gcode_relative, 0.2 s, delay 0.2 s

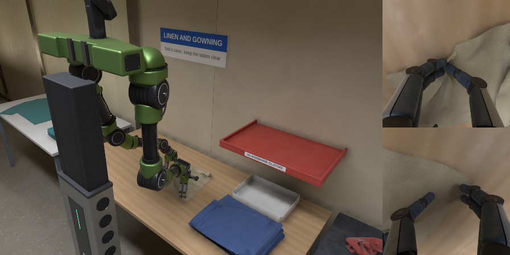R 428 -89 30, 0 0 -100, -87 -50 0, 47, tips 0 -31 145, 12 33 147, -12 34 147. L 548 137 17, 0 0 -100, 94 -34 0, 0, tips 0 7 145, 12 -7 146, -12 -9 146. Base. Camera -600 -1007 1107, 69 58 -43, 65 -76 1

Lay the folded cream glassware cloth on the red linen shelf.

T1 G91 G1 X17.9 Y-0.3 Z5.7 A0.3 B0.0 C-0.5 S43.9
T1 M100 (middle) 0.0 -1.0 0.1
